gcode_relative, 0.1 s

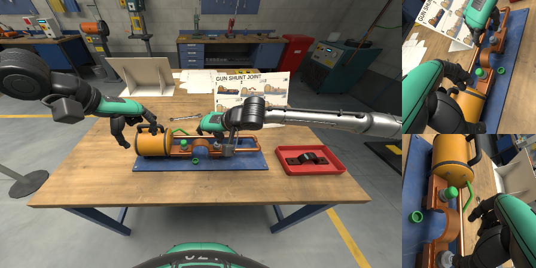R 457 -34 153, 31 -6 -95, 45 89 9, 38, tips 15 11 124, 15 84 125, 6 43 74, -10 40 66, -21 39 60. L 365 172 251, -1 0 -100, -72 70 0, 60, tips 15 -9 124, 24 -84 126, 6 -84 125, -10 -40 66, -21 -39 60. Base. Head 0 42. Camera 103 0 521, 71 0 -70, 0 -100 0

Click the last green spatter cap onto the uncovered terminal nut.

T1 G91 G1 X-7.0 Y10.7 Z-0.3 A-2.3 B-5.9 C6.1 S33.5
T1 M100 (thumb) 0.0 -9.2 0.0
T1 M100 (index) 0.0 3.7 -0.1
